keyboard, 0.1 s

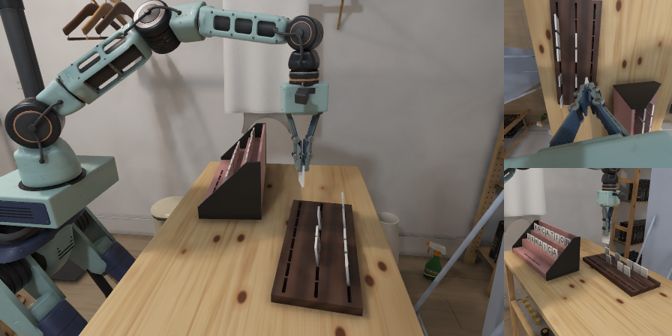R 111 280 699, 1 100 -3, -100 1 -8, 4. Base. Camera 482, -1 38 92, 100 3 0

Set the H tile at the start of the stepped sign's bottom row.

> a16 r11 w15 q8 x4
